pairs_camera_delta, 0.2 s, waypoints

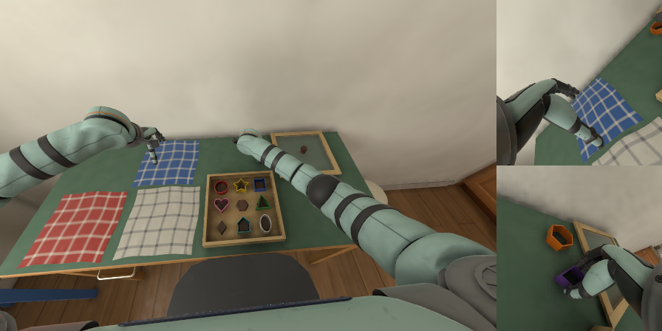R 64 -39 773, -1 59 81, 72 -56 41, 37, tips 13 14 105, 18 64 105, 3 63 105. L -294 -51 561, 0 59 81, 9 80 -59, 81, tips 13 10 103, 18 -89 104, 3 -90 105. Base. Head -5 50. Camera 1423, 1 -59 -81

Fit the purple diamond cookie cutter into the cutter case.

R: grip=-8 thumb thumb_x=+0 thumb_y=+2 thumb_z=+0 index index_x=+0 index_y=-6 index_z=+0 middle middle_x=+0 middle_y=-6 middle_z=+0 | L: position x=+0 y=+0 z=+0 | base forward=+0 left=+0 turn_left=+0.0
